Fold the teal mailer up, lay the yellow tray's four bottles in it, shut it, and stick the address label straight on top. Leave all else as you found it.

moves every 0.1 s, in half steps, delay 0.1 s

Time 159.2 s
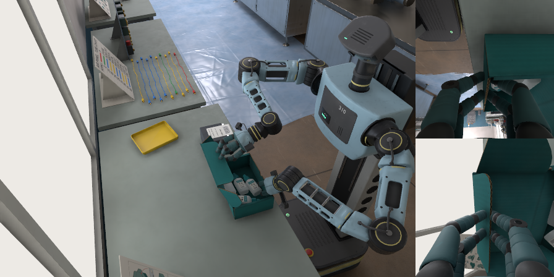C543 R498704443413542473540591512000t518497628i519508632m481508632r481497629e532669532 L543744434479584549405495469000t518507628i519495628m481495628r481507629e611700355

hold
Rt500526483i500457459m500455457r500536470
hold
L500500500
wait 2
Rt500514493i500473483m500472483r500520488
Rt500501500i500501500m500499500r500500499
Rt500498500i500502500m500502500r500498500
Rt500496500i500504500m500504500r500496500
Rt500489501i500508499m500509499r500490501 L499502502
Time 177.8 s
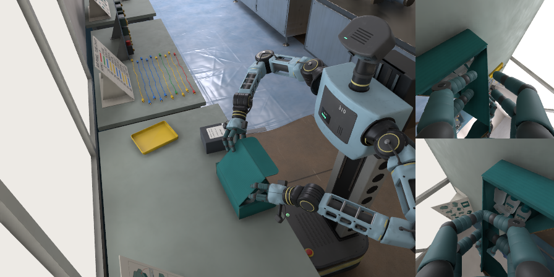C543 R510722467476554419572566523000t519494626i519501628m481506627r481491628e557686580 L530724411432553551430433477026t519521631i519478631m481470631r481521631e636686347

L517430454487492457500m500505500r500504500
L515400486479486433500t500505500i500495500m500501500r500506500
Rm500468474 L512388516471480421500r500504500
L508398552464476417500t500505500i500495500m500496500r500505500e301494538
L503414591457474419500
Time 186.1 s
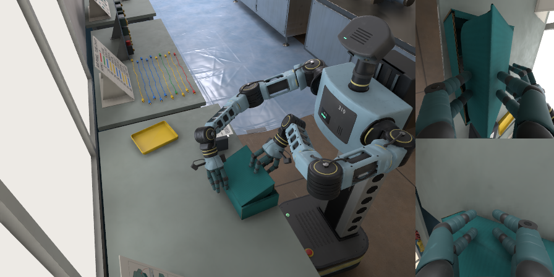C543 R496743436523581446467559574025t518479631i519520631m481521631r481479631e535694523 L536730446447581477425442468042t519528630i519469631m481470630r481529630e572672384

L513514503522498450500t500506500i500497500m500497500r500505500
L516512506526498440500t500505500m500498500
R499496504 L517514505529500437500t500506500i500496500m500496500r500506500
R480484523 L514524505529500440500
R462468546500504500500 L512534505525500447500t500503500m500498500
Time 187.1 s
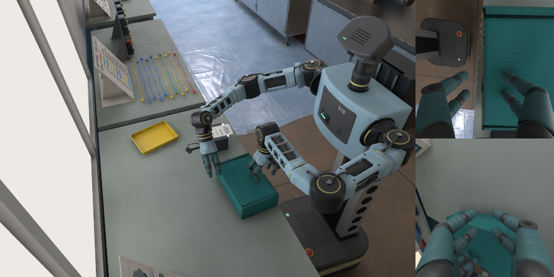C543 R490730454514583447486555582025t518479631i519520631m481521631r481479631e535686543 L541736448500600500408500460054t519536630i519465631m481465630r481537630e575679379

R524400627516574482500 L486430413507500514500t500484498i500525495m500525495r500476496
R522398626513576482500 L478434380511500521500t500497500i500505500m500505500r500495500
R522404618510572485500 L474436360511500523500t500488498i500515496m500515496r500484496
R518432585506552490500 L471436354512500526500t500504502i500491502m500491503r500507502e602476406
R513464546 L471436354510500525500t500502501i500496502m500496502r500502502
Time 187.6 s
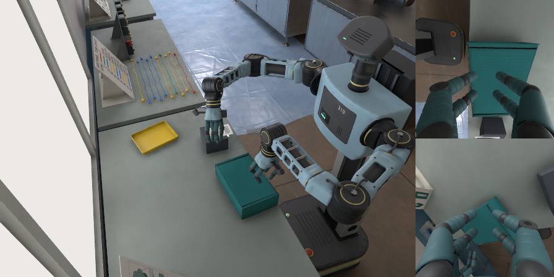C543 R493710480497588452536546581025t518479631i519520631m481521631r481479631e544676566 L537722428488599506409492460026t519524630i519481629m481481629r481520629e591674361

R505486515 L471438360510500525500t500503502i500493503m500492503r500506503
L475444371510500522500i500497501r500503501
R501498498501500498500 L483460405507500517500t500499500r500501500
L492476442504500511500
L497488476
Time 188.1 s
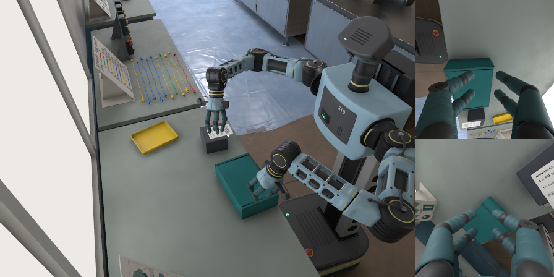C543 R494707483495588453543544579025t518479631i519520631m481521631r481479631e544676567 L531711402473595514411481459035t519526631i519475631m481474631r481526631e608672351

hold
L501498498
hold
hold
hold
R504498498
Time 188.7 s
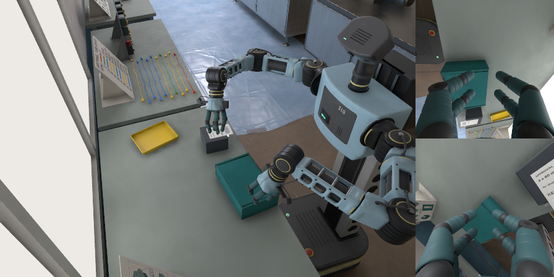C543 R494707484495588453543544579025t518479631i519520631m481521631r481479631e544676567 L531710400472595514411479459035t519526631i519475631m481474631r481525631e609672350

R509498487493494502500
R519494461480484504500
R535488430462472507500e500518497
R550478400445464511500e500520497
R563460380427460513500e503528500
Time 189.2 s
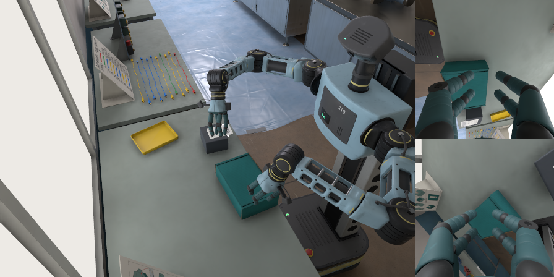C543 R499706473500579439531558575025t518479631i519520631m481521631r481479631e544678567 L530710400472595514411479459035t519526631i519475631m481474631r481525631e609672350

R568438371412462518500e506536502
R566412374398472522500e509546502
R554394390391490527500e513552503
R530386417391514524500e517558505
R498396451401538519500e520560504
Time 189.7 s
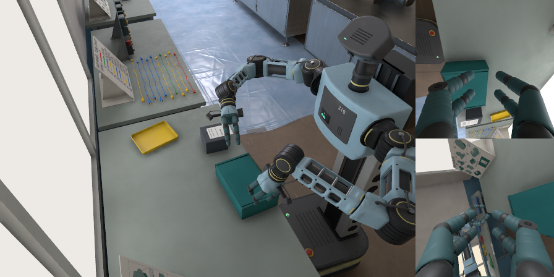C543 R511687447504523403508597523025t518479631i519521631m481521631r481479631e546686567 L531710400472595514411479459035t519526631i519475631m481474631r481525631e609672350

R465422485417562512500e523560504
R441464515444580504500e527560505
R427518540474590493500e530558508
R433570555503590481500e530556505
R449610564527582473500e530552505
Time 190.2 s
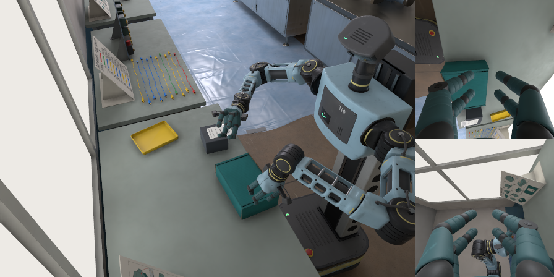C543 R499680450454486412504598482025t518479631i519521631m481521631r481479631e551697569 L531710400472595514411479459035t519526631i519475631m481474631r481525631e609672350

R473636567545568467500e530546505
R500646567556552467500e529538504
R521640561559536467500e524530503
R533620553556524470500e520524502
R535594542547514474500e513516501
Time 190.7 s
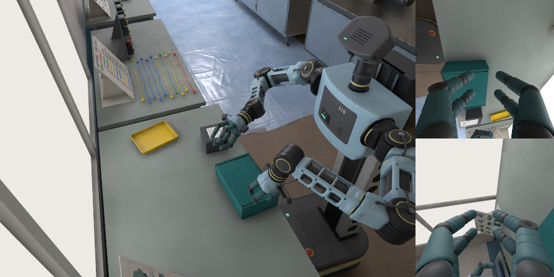C543 R497709463427526437524596512025t518479631i519521631m481521631r481479631e557705571 L531710400472595514411479459035t519526631i519475631m481474631r481525631e608672350

R529562528531508482500e507510498
R517534515518504489500e503506497
hold
hold
hold
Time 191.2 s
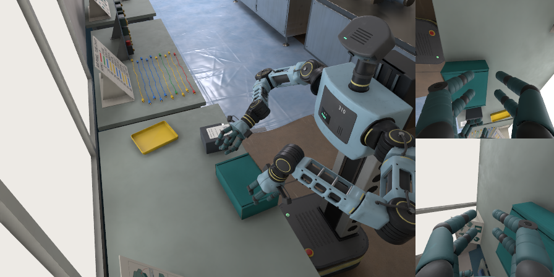C543 R500717467427541444532591525025t518479631i519521631m481521631r481479631e558706571 L531710400472595514411479459035t519526631i519475631m481474631r481525631e608672350

hold
hold
B497499492
B491498478
B485497461
B479497448
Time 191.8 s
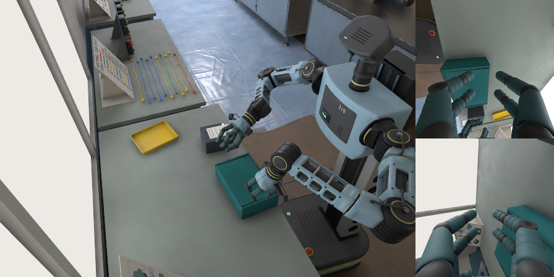C543 R503717476424541449534591523025t518479631i519521631m481521631r481479631e567706577 L529710408473595516409480464035t519526631i519475631m481474631r481525631e604672354

B475496438
B473496432
B473496432
B474496436
B478496445
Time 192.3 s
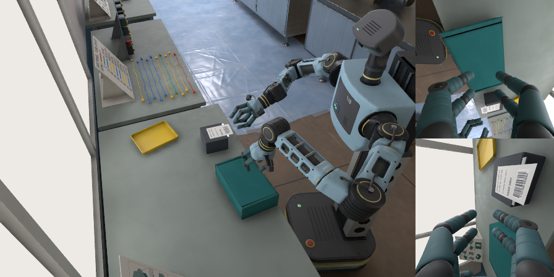C543 R520717513414541469538591514025t518479631i519521631m481521631r481479631e607706595 L529710441477595522403479487035t519526631i519475631m481474631r481525631e588672370

B484497457
B490498473
L497502497
hold
hold
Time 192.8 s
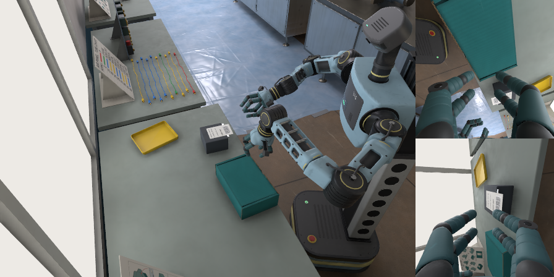C543 R528717525412541477540591510025t518479631i519521631m481521631r481479631e622706599 L531710453479595523402479496035t519526631i519475631m481474631r481525631e584672377

hold
hold
hold
R503498500
hold
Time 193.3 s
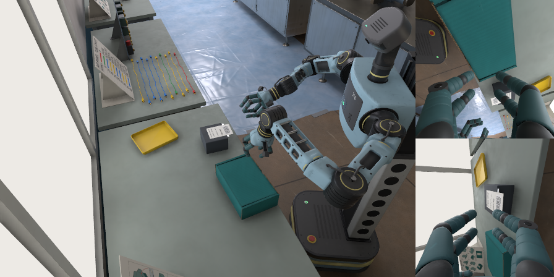C543 R528717525412541477539591510025t518479631i519521631m481521631r481479631e622706599 L531710452479595524402479496035t519526631i519475631m481474631r481525631e584672377

hold
hold
R494532498
R487564494
R481586491
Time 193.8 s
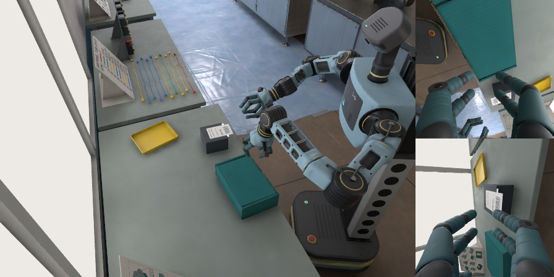C543 R527721525412541477539591510025t518479631i519521631m481521631r481479631e622708598 L531710452479595524402479496035t519526631i519475631m481474631r481525631e584672377

R481586491
R487564494
R495540496
hold
hold
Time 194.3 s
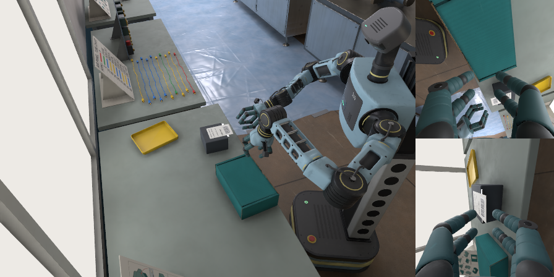C543 R524734524412541477539591510025t518479631i519521631m481521631r481479631e623713595 L531710452479595524402479496035t519526631i519475631m481474631r481525631e584672377

R500500500
hold
hold
hold
R478518494t500503499i500497499m500496499r500504499
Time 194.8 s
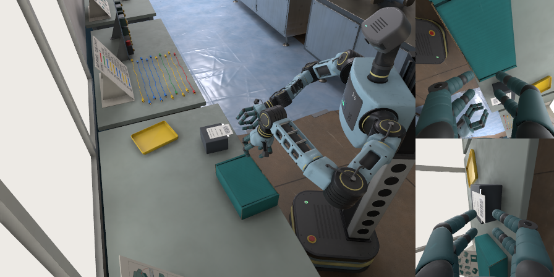C543 R524734524412541477540591510025t518479631i519521631m481521631r481479631e623713595 L531710452479595524402479496035t519526631i519475631m481474631r481525631e584672377

R455534490t500504499i500495499m500494499r500506499
R442534487t500502499i500497499m500497499r500504499
R445520486t500503500i500496499m500496499r500504499
R451508486t500499501i500502501m500502501r500498501
R458502487t500503501i500498501m500497501r500503501
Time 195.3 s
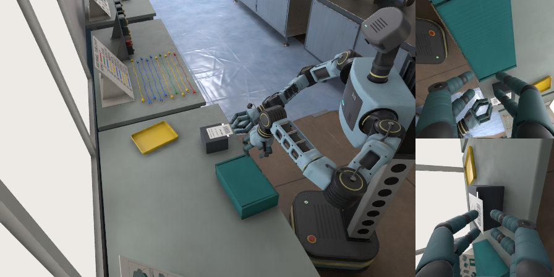C543 R514739521412541477540591510018t518483631i519517630m481517630r481484630e616716589 L531710452479595524402479496035t519526631i519475631m481474631r481525631e584672377

R471500491t500504501i500498501r500503501
Rt500505500i500496500m500496500r500505500
R496500499t500506500i500496500m500495500r500506500
Rt500506500i500496500m500495500r500506500
Rt500505500i500496500m500495500r500505500
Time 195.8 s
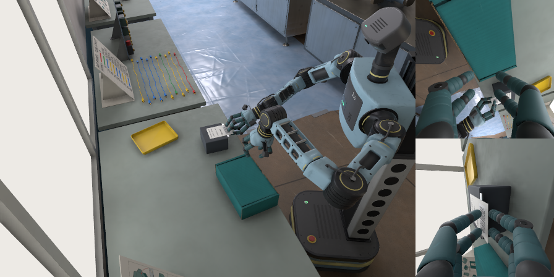C543 R510739520412541477539591510008t518489631i519513631m481512631r481489631e613716587 L531710452479595524402479496035t519526631i519475631m481474631r481525631e584672377

Rt500506500i500496500m500495500r500505500
Rt500505500i500496500m500495500r500505500
Ri500496500m500495500
Rt500500499i500496500r500501499
Rt500504498i500498499m500497498r500504498
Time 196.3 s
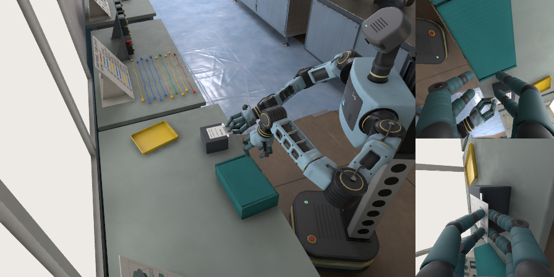C543 R510739520412541476539591510000t518493632i519509631m481509632r481493632e613716587 L531710452479595524402479496035t519526631i519475631m481474631r481525631e584672377

R500490500t500506497i500496498m500494497r500507497
R498480499t500506498m500495497
R494468498
R491462498
R487456497r500505498
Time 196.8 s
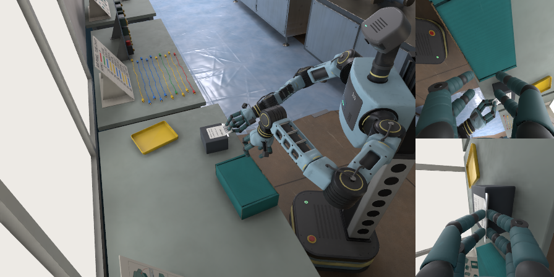C543 R509735520412541477540591510000t518495631i519508631m481507631r481494631e612715587 L531710452479595524402479496035t519526631i519475631m481474631r481525631e584672377

R487452497
R486452495
R486450495
R491438498
R502430491500498500500
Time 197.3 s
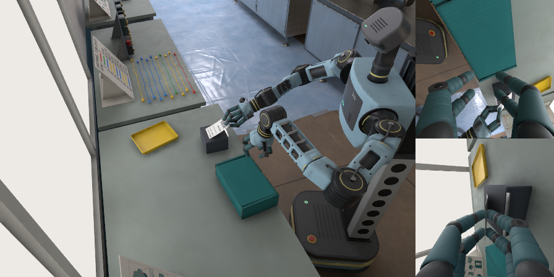C543 R506725519412541477540591510000t518495631i519509631m481507631r481494631e607711587 L531710452479595524402479496035t519526631i519475631m481474631r481525631e584672377

R520442456500496500500e478496483
R537462413500492500500
R549480378500490500500
R555488365500490500500
R557490366500490500500
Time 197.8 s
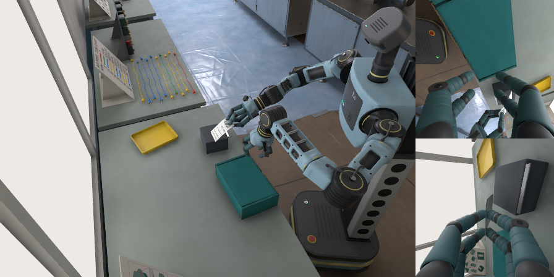C543 R512717502413541472539591513000t518495631i519509631m481507631r481494631e601713579 L531710452479595524402479496035t519526631i519475631m481474631r481525631e584672377

R552490378499490502500
R538492411
R523496446t500503499i500495498
R513498477500498500500
hold
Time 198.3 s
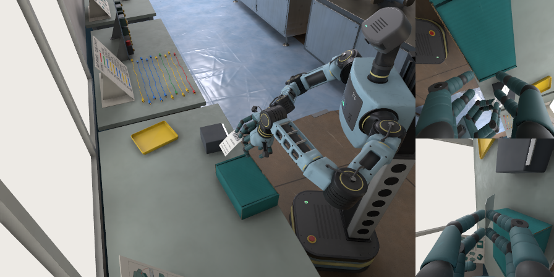C543 R520716484414541469538591514000t518495631i519508631m481507631r481494631e596715568 L531710452479595524402479496035t519526631i519475631m481474631r481525631e584672377

hold
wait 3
R502498504 L503498503
hold
hold
hold
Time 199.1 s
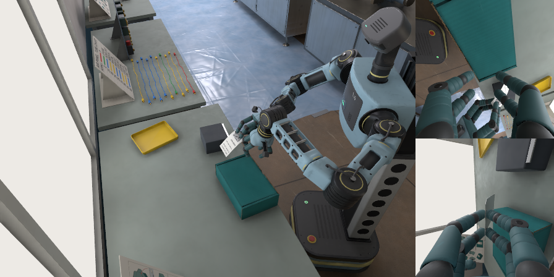C543 R520716484414541468538591514000t518495631i519508631m481507631r481494631e596715568 L531710452479595524402479496035t519526631i519475631m481474631r481525631e584672377

hold
R513500458500498500500 L489506464498490496500t500497499i500505499m500506498r500495499
R523500414e481514428 L478514428497480492500t500489497i500517495m500518494r500483495
R530500378500496500500 L468522397494472489500t500496500i500504500m500505500r500495500
R535500366502496501500 L466524387494468489500t500497501i500502501m500502501r500498501
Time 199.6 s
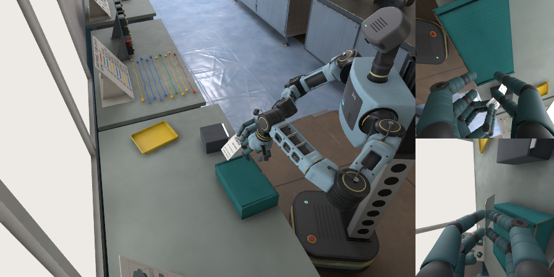C543 R522716473415541467538591514000t518495631i519508631m481507631r481494631e594717559 L528712443481596520402483488018t519519629i519484629m481485628r481516629e587673374

R537500364 L464524386492466491500t500496500i500507499m500506499r500493499
R536502372499496502500 L465524389492466491500t500483494i500525489m500524489r500475489
R526510398 L466522393492468491500t500496499i500506499m500506499r500494499
R515520425 L470520401491472492500t500505502i500492503m500492503r500508503
R506522457500498500500 L480514429492480493500
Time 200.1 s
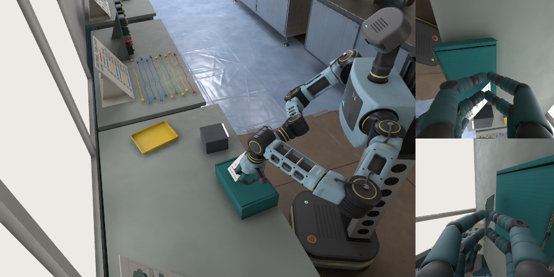C543 R528718448415541466538591515000t518495631i519508631m481507631r481494631e591717539 L520717420484598512407489466005t519513629i519492628m481491628r481509628e591674370

R503516479 L489508458494486498500t500506502r500510503
L496502483
hold
hold
hold
R506514502 L483512544494500498500
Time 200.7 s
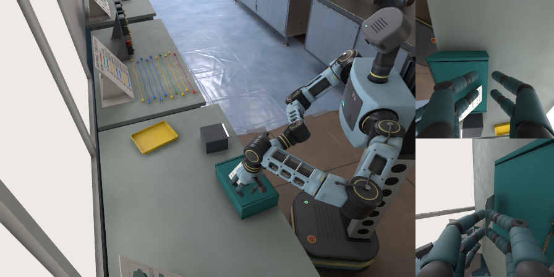C543 R528720445415541465538591516000t518495631i519508631m481507631r481494631e592717537 L518718414485598509409490461021t519519631i519482631m481482631r481519631e592674370

R510530504500498500500 L464526586487500494500
R513544506m500497499r500506497 L448538619481498491500e400506598
R516546509 L447544627480498493500e401502613
R516542509 L464554599484498497500
R516532506 L484562561490500499500
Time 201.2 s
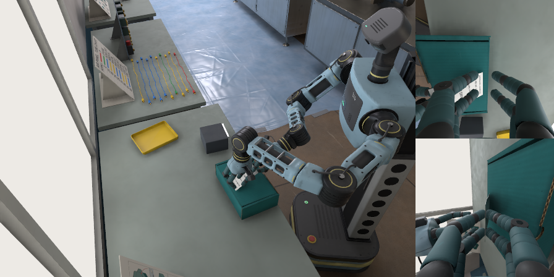C543 R530727446416541465538591516000t518495631i519508631m481508631r481495631e594720539 L510725432490600499408491461021t519519631i519482631m481481631r481519631e575675387

R511520502 L500558527
L506548511
L506536505
L503526505
hold
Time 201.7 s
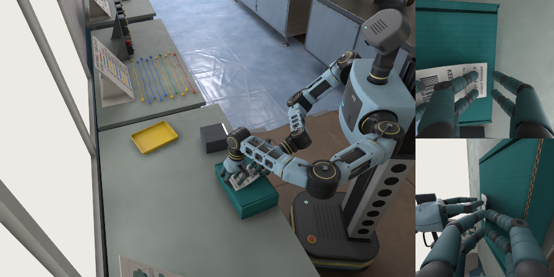C543 R531731446416541465538591516000t518495631i519508631m481508631r481495631e595722539 L509736437490599496408490461021t519519631i519482631m481481631r481519631e573678390

Rt500502499i500496498m500497499r500504498 L503512503
Rt500501500i500499500m500499500r500501500 Li500498501m500498501
Rt500499500i500501500m500501500r500499500 Li500497501
Rt500497500i500503500m500503500r500496500 Lm500497501
Rt500495500i500505500m500505500r500494500 Li500496502m500496502
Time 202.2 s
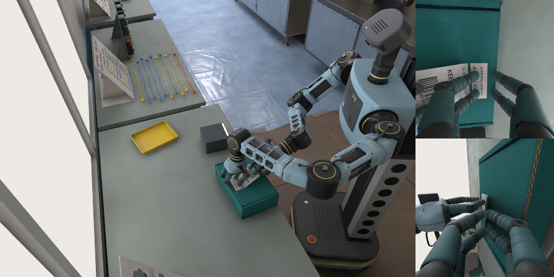C543 R531731446416541465538591516000t518494632i519510631m481509631r481494631e595722539 L510736437491599496408490461019t519519631i519483630m481483630r481519631e573679390

Rt500487500i500512500m500512500r500488500 Li500495502
Rt500489500i500508500m500513499r500490500 Lm500495502
Ri500504500m500512499 Li500494502
Rm500509499 Lm500494502
Li500493502
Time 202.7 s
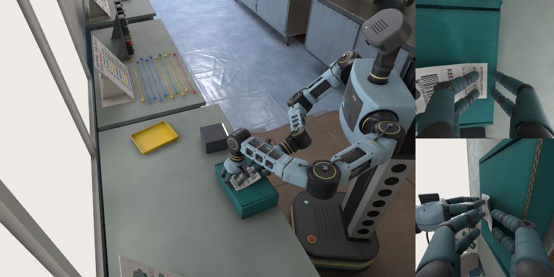C543 R531731447416541465538591516020t518482631i519519631m481522631r481483631e595722539 L510736437491599496408490461020t519519631i519483630m481483630r481519631e573679390

Li500493503m500494502
R506500502m500501500 Li500493503m500493502
R510500506m500499500
R515500508m500498500 Li500492503m500493503
R517498507m500497500
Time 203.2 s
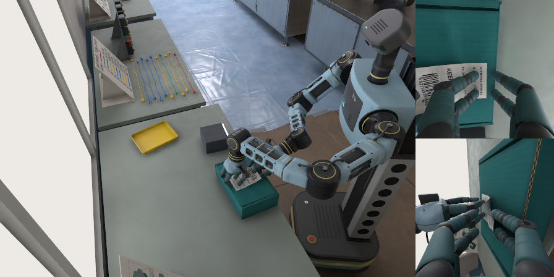C543 R532731447416541465537591516020t518482631i519518631m481525631r481482631e595722540 L509736437491599496408490461021t519519631i519482631m481482631r481519631e573678390

R519498509m500496500e512502508
R519498509m500494500
R523498513 Li500492502m500493502
R534494519t500499500i500501500m500497500r500499500
R541476536
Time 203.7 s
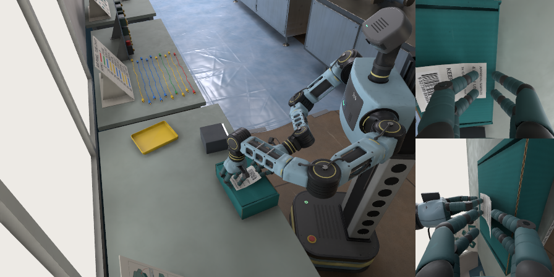C543 R536731449416541465537591516020t518482631i519518631m481519631r481482631e597723542 L509736437491599496408490461021t519519631i519482631m481482631r481519631e573678390

R539458558 L502508501i500491502
R517440587 L502492501
R489432610 L507478501498498499500m500492502
R465428624 L538476502504498490500
R458432623 L567482503507500483500i500501500m500500499
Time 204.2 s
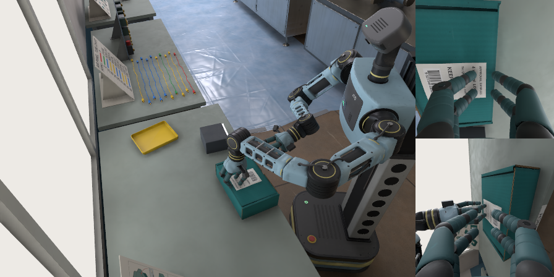C543 R539721464416541464538591516022t518481631i519519631m481519631r481481631e597721558 L510735437491600496408491461028t519519631i519475633m481476633r481519631e574677390

R469450590 L565500502507500483500i500505498m500505498
R483472549 L541518502i500507498
L517528499m500504499
L504528501
L503518500
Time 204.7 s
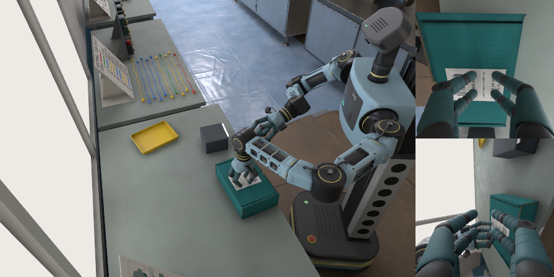C543 R534714478416541465538591516022t518481631i519519631m481519631r481481631e597717567 L519736437500600500408500461023t519519631i519480631m481480631r481519631e576678386

Lm500501500
hold
hold
Lt500500501r500501501
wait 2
R498500499 Lr500502501
hold
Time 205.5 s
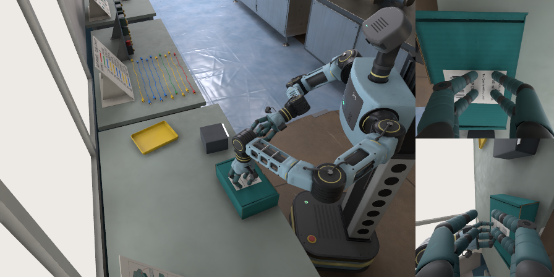C543 R534714478416541465538591516022t518481631i519519631m481519631r481481631e597717567 L519737437499600499408499461022t519519631i519481631m481481631r481518631e576678386

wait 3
L504508501
L504494501r500503501
L508478507
L532474528
L557478550r500499500
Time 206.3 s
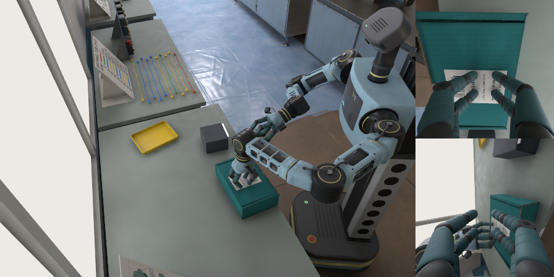C543 R534714478416541465538591516022t518481631i519519631m481519631r481481631e597717567 L519735438500600500408500461022t519519632i519481631m481481631r481520632e576678386

L555496546
L535514530
L514526512
L505528504
L502520501
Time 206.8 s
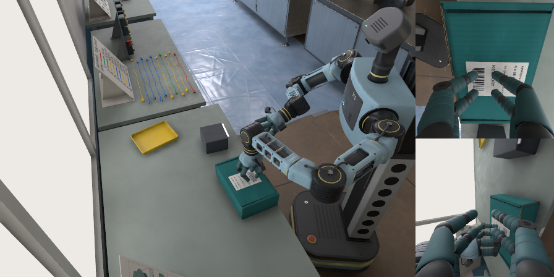C543 R534714478416541465538591516022t518481631i519519631m481519631r481481631e597717567 L527736445500600500408500461022t519519632i519481631m481481631r481519632e576679386

L503508500
L503492500
L500476503
L494472513t500500499
L490478523
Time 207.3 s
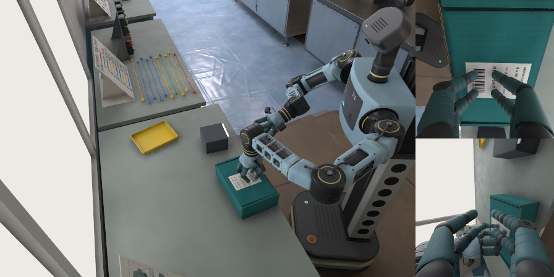C543 R534714478416541465538591516022t518481631i519519631m481519631r481481631e597717567 L526735445500600500408500461022t519519632i519481631m481481631r481519631e576678387

L493498520
L495516512
L499526504t500500501
L502526501
L502518501
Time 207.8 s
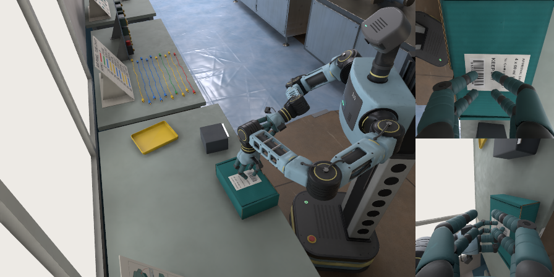C543 R534714478416541465538591516022t518481631i519519631m481519631r481481631e597717567 L525736448500600500408500461022t519519631i519481631m481481631r481519631e574679389

L503508503
L502490501
L504470498
L508440488503500503500
L518418471505500507500
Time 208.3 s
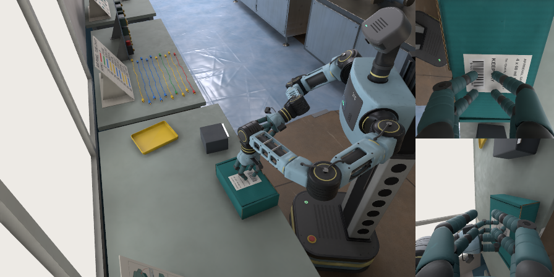C543 R534714478416541465538591516022t518481631i519519631m481519631r481481631e597717567 L525734448500600500408500461022t519519632i519481631m481481631r481519631e574678388

L530416441508500512500
R504498501 L540424415510500519500
L549434399511500521500
L553438392511500523500
L551442393511500523500
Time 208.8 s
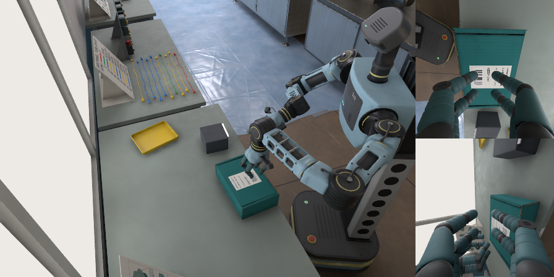C543 R534714478416541465538591516022t518481631i519519631m481519631r481481631e597717567 L531719433488599506409492460022t519519632i519481631m481481631r481519631e591673371

L548446403510500522500
L535460430
L521476458503500508500
L510488482
hold
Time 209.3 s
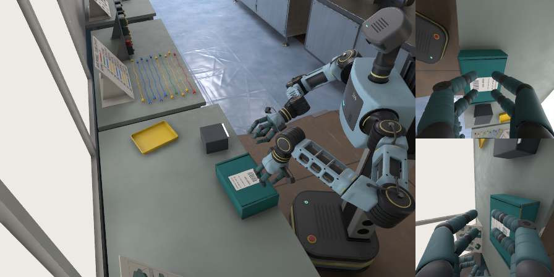C543 R534714478416541465538591516022t518481631i519519631m481519631r481481631e597717567 L538710417476596512410483459022t519519632i519481631m481481631r481519631e608672361

hold
hold
hold
hold
R503498503
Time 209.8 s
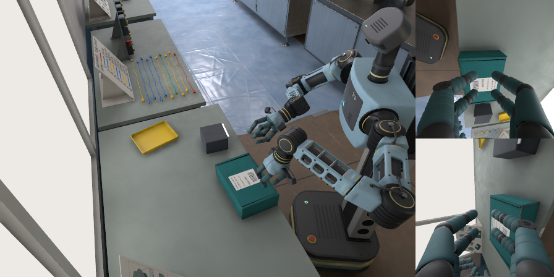C543 R534714478416541465538591516022t518481631i519519631m481519631r481481631e597717567 L538710417476596512410483459022t519519632i519481631m481481631r481519631e609672361

hold
hold
hold
hold
